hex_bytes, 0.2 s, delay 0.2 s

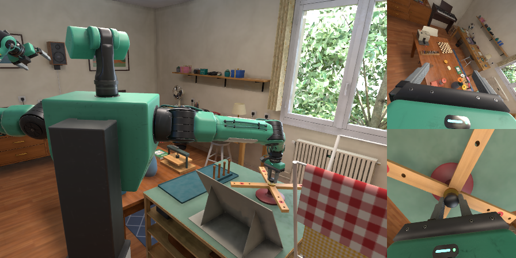R 483 667 1234, 0 100 1, -55 0 84, 34. L -785 39 1218, 4 44 90, 90 -41 16, 110. Base. Camera 786, 1 29 96, 100 -3 0

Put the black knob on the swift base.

7FB8038068077F8A59C678017FC801800800800000800800800
